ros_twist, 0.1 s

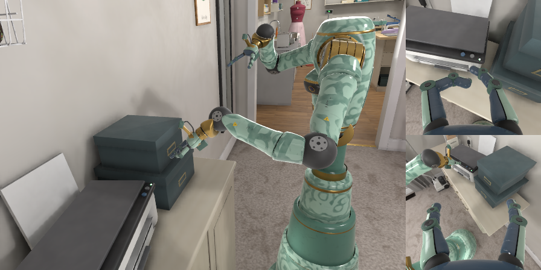R 338 15 437, 43 72 -55, 85 -52 -2, 83, tips 0 -50 96, 0 49 97. L 455 374 252, 76 30 -58, 36 -93 0, 0, tips 0 0 97, 0 -7 71. Camera 132 993 614, 32 -86 -40, -95 -32 -6

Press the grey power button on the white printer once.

finished: true
